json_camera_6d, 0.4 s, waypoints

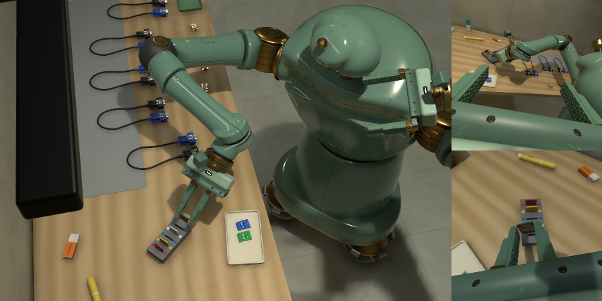R -87 140 1337, -50 85 15, -84 -52 17, 24. L 297 -94 1197, -95 12 28, 3 -87 49, 110. Camera 1241, 0 -59 -81
{"right": {"position": [-0.087, 0.140, 1.337], "rotation": [-0.218, 0.038, -0.975, -0.838, -0.519, 0.167], "gripper": 0.024}, "left": {"position": [0.297, -0.094, 1.197], "rotation": [-0.303, -0.478, -0.824, 0.034, -0.870, 0.492], "gripper": 0.110}}

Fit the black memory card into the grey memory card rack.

{"right": {"position": [-0.103, 0.140, 1.345], "rotation": [-0.347, -0.122, -0.930, -0.805, -0.470, 0.362], "gripper": 0.022}, "left": {"position": [0.297, -0.095, 1.198], "rotation": [-0.300, -0.483, -0.823, 0.037, -0.868, 0.495], "gripper": 0.110}}
